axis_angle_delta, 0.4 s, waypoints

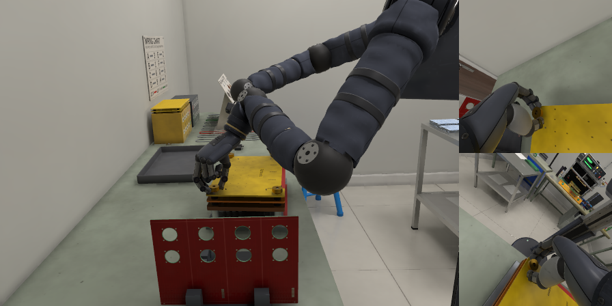R 442 -27 110, 0 0 -100, -86 -50 0, 20, tips 15 29 124, 23 64 126, 6 64 125, -10 41 66, -21 39 59. L 484 286 110, 0 0 -100, -64 -77 0, 19, tips 15 -29 124, 23 -62 125, 6 -64 125, -10 -40 65, -21 -39 59. Base. Camera 17 994 448, 49 -82 -29, -87 -49 -5

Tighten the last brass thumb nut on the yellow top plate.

right position: 0.0 0.0 0.0; rotation: -0.01 0.00 -1.00 19.3; gripper: 0.2; thumb: 0.3 2.8 -1.1; index: -0.2 -1.2 -0.4; middle: -0.1 -1.2 -0.6; ring: 0.0 0.0 -0.4; little: 0.1 0.0 -0.3
left position: 0.1 0.1 -0.1; rotation: 0.00 0.03 -1.00 19.3; gripper: 0.1; thumb: 0.2 -2.1 -0.7; index: -0.1 0.9 -0.3; middle: 0.0 1.1 -0.4; ring: 0.0 0.0 -0.4; little: 0.1 -0.1 -0.3
base: 0.0 0.0 0.0
